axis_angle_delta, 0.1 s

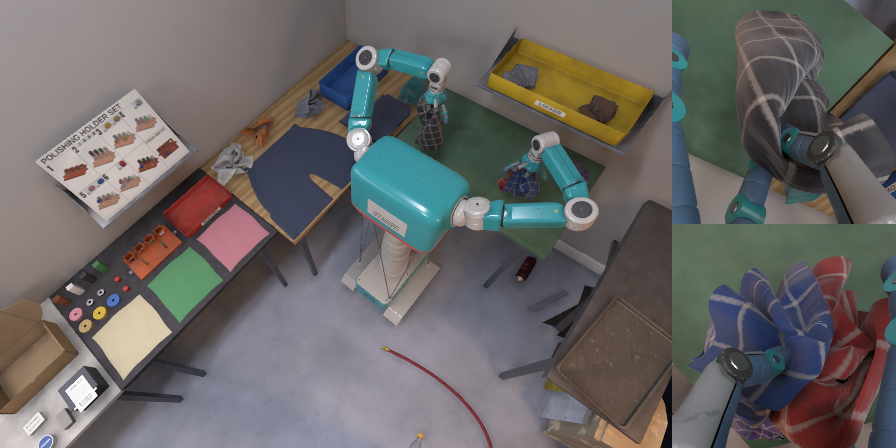R 390 -318 1022, 4 1 -100, 92 40 5, 1, tips 0 -2 122, 76 0 122, 0 12 123, -84 0 118. L 339 114 1158, 7 -1 -100, -98 20 -7, 0, tips 0 0 123, 75 0 122, 0 -8 128, -75 0 122. Base. Camera -709 -375 2350, 30 35 -89, 65 -76 -8

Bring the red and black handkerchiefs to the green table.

right position: -0.1 -1.0 -2.2; rotation: -0.12 0.97 -0.21 0.5; gripper: 0.0; thumb: 0.0 2.2 -1.8; index: 0.0 0.0 0.0; middle: 0.0 -3.4 -2.9; ring: -0.1 0.0 0.0
left position: 0.1 -1.0 -0.5; rotation: -0.02 0.08 1.00 6.3; thumb: 0.0 -2.5 -2.1; index: 0.0 0.0 0.0; middle: 0.0 4.4 -3.8; ring: -0.1 0.0 0.0
base: 0.0 0.0 0.0
